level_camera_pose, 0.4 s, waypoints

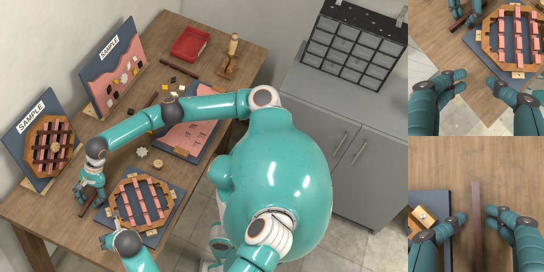R -223 1440 762, -12 94 -30, -92 0 38, 29, tips 0 -24 146, 12 22 147, -12 23 147. L -104 1341 592, -19 87 46, 93 1 36, 30, tips 0 25 146, 12 -23 146, -12 -23 146. Base. Camera 1462, 10 80 60, 99 -12 0
R444860441488594470408500538029t500500500i500500500m500500500 L474835398481587546593501536030t500500500i500500500m500500500 B500500500

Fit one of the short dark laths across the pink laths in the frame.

R444860441488594470408500538020t500505500i500494500m500495500
